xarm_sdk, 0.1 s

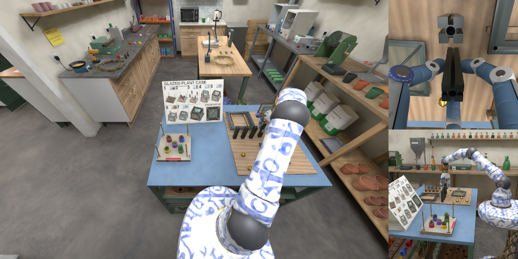R 559 -288 992, -1 6 -100, 88 -48 -4, 16, tips 0 -19 147, 15 9 146, -10 6 146. Base. Head 0 49. Camera 19 151 1605, 66 0 -75, 0 -100 0
arm.set_servo_cartesian([559.3, -287.6, 991.9, -177.9, -2.5, 61.2])
arm.set_gripper_position(94)
arm.move_thumb(0.0, -18.6, 146.5)
arm.move_index(14.7, 9.2, 146.4)
arm.move_middle(-9.9, 5.9, 145.8)
base.move(0.0, 0.0, 0.0)
head.move(0.0, 48.7)

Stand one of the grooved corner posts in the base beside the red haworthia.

arm.set_servo_cartesian([559.4, -285.6, 1032.6, -177.9, -2.5, 61.2])
arm.set_gripper_position(5)
arm.move_thumb(0.0, -11.7, 143.6)
arm.move_index(6.9, 3.1, 142.5)
arm.move_middle(-3.9, 2.0, 142.1)
base.move(-0.1, -0.1, 0.0)
head.move(-0.1, 48.7)
